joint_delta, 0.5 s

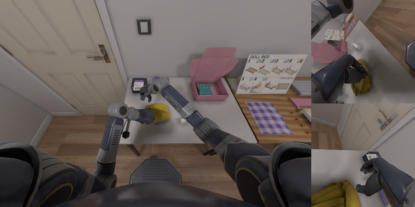R joints 1 41 -46 70 30 -63 -3, 551 65 884, 0 0 -100, 71 70 0, 42, tips 14 18 124, 24 75 125, 6 75 125, -9 41 66, -21 39 59. L joints -22 2 12 109 33 -89 -75, 375 50 876, 21 1 -98, -6 100 0, 0, tips 11 -47 123, 22 -45 124, 4 -56 126, -13 -47 122, -28 -48 110. Torso joints 637. Base. Head 0 56. Camera 104 0 1486, 56 0 -83, 0 -100 0

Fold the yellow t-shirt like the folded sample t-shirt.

R465469505521355488693501t500500500i500500500m500500500r500500500l500500500 L484431482557481571506500t506483493i498508496m500509496l500500500 B500500500
